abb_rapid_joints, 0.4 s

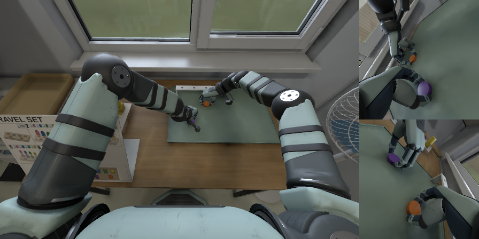R joints 91 21 53 48 22 -43 -109, 624 -148 780, 1 0 -100, 27 96 0, 28, tips 13 18 104, 20 59 106, 6 58 105, -8 34 51. L joints 113 -11 33 93 17 16 -17, 512 -59 782, 0 0 -100, -86 51 0, 28, tips 13 -18 104, 20 -59 105, 5 -59 105, -9 -34 51. Torso joints 679. Base. Head 0 57. Camera 125 -1 1399, 54 0 -84, 0 -100 0
T_ROB_R: MoveAbsJ [90.5,21.0,52.9,48.2,22.0,-42.9,-109.0], vmax, fine, tool0;
T_ROB_R: g_MoveTo 28.3;
T_ROB_R: Set_thumb [12.9,17.7,104.2];
T_ROB_R: Set_index [19.9,59.0,105.5];
T_ROB_R: Set_middle [5.8,58.3,105.1];
T_ROB_R: Set_ring [-8.3,33.7,51.5];
T_ROB_L: MoveAbsJ [113.2,-11.0,32.6,93.2,16.9,15.9,-16.9], vmax, fine, tool0;
T_ROB_L: g_MoveTo 28.1;
T_ROB_L: Set_thumb [12.8,-18.2,104.3];
T_ROB_L: Set_index [19.9,-59.1,105.1];
T_ROB_L: Set_middle [4.6,-58.7,105.2];
T_ROB_L: Set_ring [-8.5,-33.8,51.0];
Set_torso [679.3];
Set_base [0.0,0.0,0.0];
Set_head [0.0,57.3];

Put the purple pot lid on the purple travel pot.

T_ROB_R: MoveAbsJ [91.6,21.5,52.9,49.5,22.5,-42.7,-108.7], vmax, fine, tool0;
T_ROB_R: g_MoveTo 13.4;
T_ROB_R: Set_thumb [13.7,34.2,100.3];
T_ROB_R: Set_index [18.8,49.4,103.4];
T_ROB_R: Set_middle [5.4,49.9,102.2];
T_ROB_R: Set_ring [-8.3,33.7,48.9];
T_ROB_L: MoveAbsJ [119.0,-9.0,34.1,97.1,16.9,13.4,-17.1], vmax, fine, tool0;
T_ROB_L: g_MoveTo 13.2;
T_ROB_L: Set_thumb [13.7,-34.4,100.6];
T_ROB_L: Set_index [19.0,-51.5,103.4];
T_ROB_L: Set_middle [4.5,-50.5,102.7];
T_ROB_L: Set_ring [-8.5,-33.8,49.0];
Set_base [0.0,-0.1,0.0];
